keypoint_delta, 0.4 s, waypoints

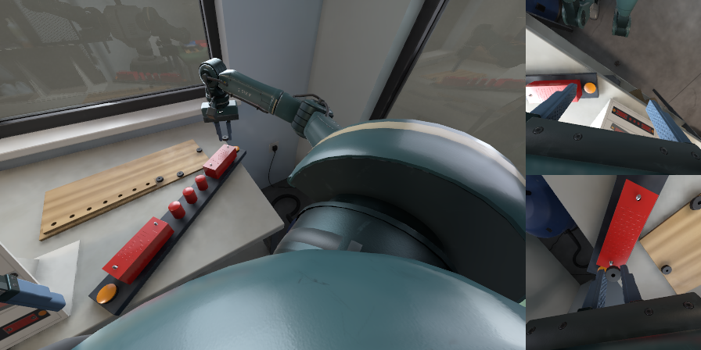R -137 360 545, 0 100 1, -98 0 -19, 23. L -321 290 -5, 0 100 0, -62 0 -78, 110. Base. Head -52 46. Camera 474, 0 72 70, 100 0 0

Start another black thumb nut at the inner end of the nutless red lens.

R485500490495500499505500501 L499499500502500500502500500 B504498485
